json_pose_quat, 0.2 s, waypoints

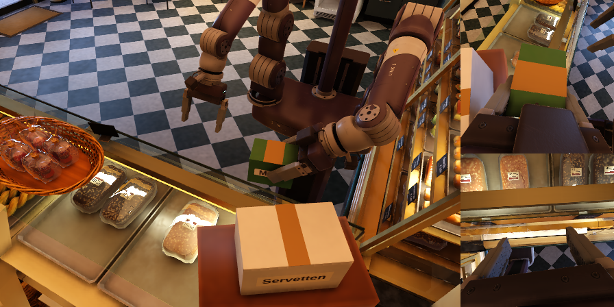R 387 -260 126, 33 -4 -94, 11 -99 8, 94. L 504 7 199, 18 -72 -67, -97 -23 -1, 73. Camera 988 123 724, -63 -30 -72, -45 89 2
{"right": {"position": [0.387, -0.260, 0.126], "rotation": [0.031, 0.984, 0.061, 0.167], "gripper": 0.094}, "left": {"position": [0.504, 0.007, 0.199], "rotation": [0.250, 0.716, -0.566, 0.321], "gripper": 0.073}}

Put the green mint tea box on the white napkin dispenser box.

{"right": {"position": [0.388, -0.260, 0.125]}, "left": {"position": [0.533, 0.026, 0.240], "rotation": [0.230, 0.744, -0.530, 0.336], "gripper": 0.067}}
